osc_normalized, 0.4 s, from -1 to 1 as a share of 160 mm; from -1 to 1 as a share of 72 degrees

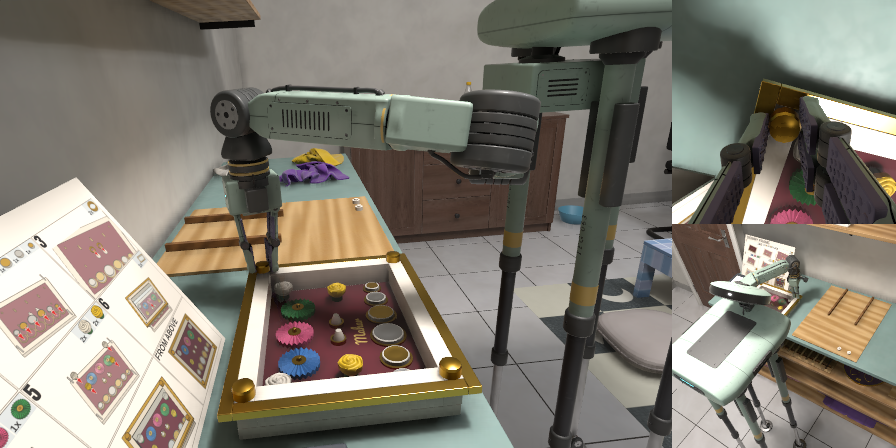R 702 146 76, 0 0 -100, -96 -26 1, 23. Base. Camera 621 828 383, -7 -93 -35, -99 9 -5

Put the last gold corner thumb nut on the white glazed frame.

[-0.034, -0.010, 0.006, 0.000, 0.001, -0.008, 1.00, 0.002, 0.000, 0.000]
